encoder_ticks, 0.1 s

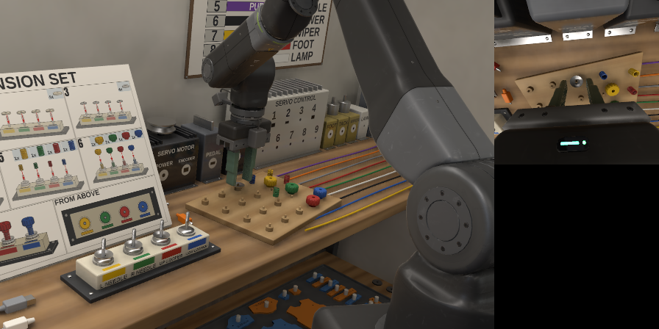R joints -16 57 68 0 54 -16, 654 106 42, 0 0 -100, 53 -85 0, 37. Torso joints 462. Base. Camera -448 431 492, 90 -28 -34, -25 -96 11
1863,2701,2824,2048,2668,1866,37,462,0,0,2048

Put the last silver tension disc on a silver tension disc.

1862,2707,2823,2048,2663,1866,37,462,0,0,2048
